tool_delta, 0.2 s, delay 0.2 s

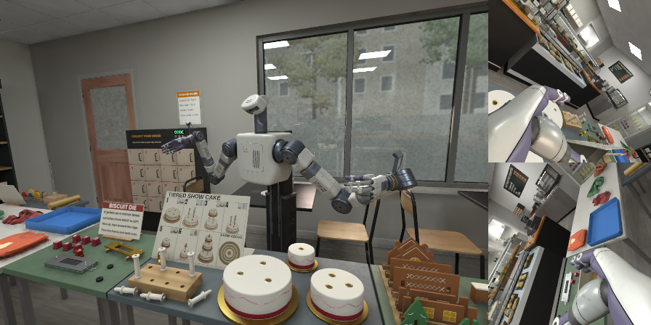R -449 127 1528, -17 12 -98, -94 28 20, 96, tips 15 -12 123, 21 106 124, 4 106 125, -13 107 122, -28 104 102. L 374 238 908, -92 3 39, 39 -6 92, 96, tips 15 12 123, 23 -106 124, 6 -106 125, -10 -40 66, -21 -39 60. Base. Camera 588, -1 16 99, 100 4 0

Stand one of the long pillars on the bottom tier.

R501497500500500500500 L499500497500500500500t500500500i499500500m499500500r500500500l500500500 B514473478
